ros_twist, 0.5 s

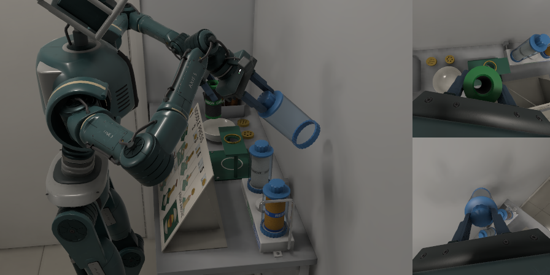R 485 -244 501, 72 4 -69, -43 -75 -50, 43. L 418 279 259, 54 -18 -83, -31 -95 1, 57. Base. Camera 267 -1341 1070, 6 85 -52, 100 -8 -1

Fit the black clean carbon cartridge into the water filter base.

right_twist: {linear: {x: 0.000, y: 0.000, z: 0.000}, angular: {x: 0.00, y: 0.00, z: 0.00}}
right_gripper: {position: 0.032}
left_twist: {linear: {x: 0.043, y: -0.226, z: 0.062}, angular: {x: 0.01, y: 0.00, z: -0.07}}
left_gripper: {position: 0.047}
cmd_vel: {linear: {x: 0.000, y: 0.000}, angular: {z: 0.000}}
